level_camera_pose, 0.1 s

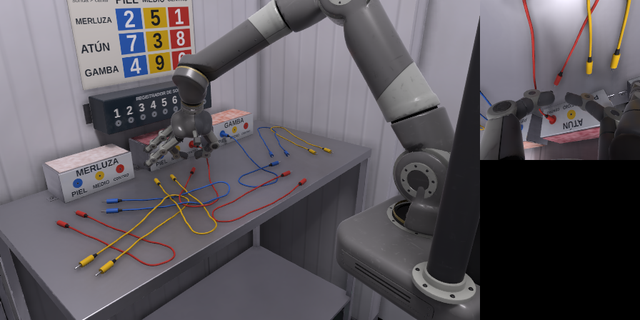R -155 421 1038, -13 93 34, -97 -5 -22, 17, tips 0 -21 158, 30 124 157, 0 19 160, -30 125 157. Base. Camera 475, -1 39 92, 100 2 0
R461605510487593534403495478017t500500500i500500500m500500500r500500500 B500500500

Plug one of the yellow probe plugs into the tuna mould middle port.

R461608509
